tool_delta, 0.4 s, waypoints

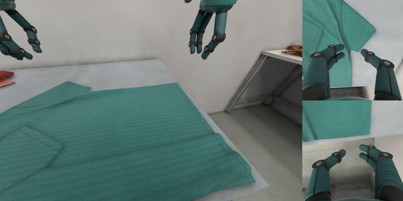R 149 80 328, -1 100 3, -16 -3 99, 33, tips 0 -25 145, 12 24 147, -12 24 146. L -353 76 316, 0 100 4, -15 -4 99, 39, tips 0 29 146, 12 -28 146, -12 -27 146. Base. Head 0 40. Camera 406, 0 64 76, 100 0 0

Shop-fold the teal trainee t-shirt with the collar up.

R544574623504501492501t500500500i500500500m500501500 L524579623504499491501t500500500i500500500m500500500 B500500500 E500500
